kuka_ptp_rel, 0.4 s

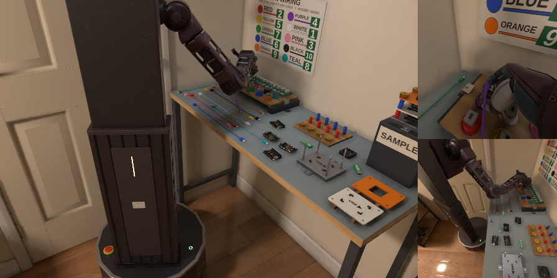R joints -5 38 20 90 35 -46 48, 475 -467 879, 48 29 -83, 61 -79 7, 3, tips 16 28 90, 15 49 92, 5 38 53, -8 36 47, -18 35 42. Torso joints 727. Base. Camera -1053 -221 1446, 85 -4 -53, -4 -100 1

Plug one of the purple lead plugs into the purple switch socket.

PTP_REL {A1 -0.71, A2 -0.03, A3 0.76, A4 1.34, A5 -0.37, A6 0.14, A7 0.23}
GRIP(0.0)
